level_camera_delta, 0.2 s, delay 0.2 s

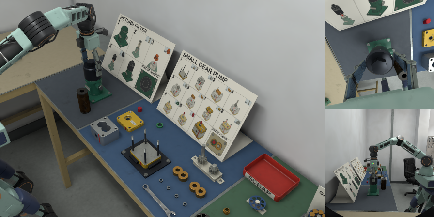R -324 928 1385, -1 100 1, 67 2 -75, 97. Base. Camera 1080, 0 65 76, 100 0 0

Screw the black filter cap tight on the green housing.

R500500500500501500460
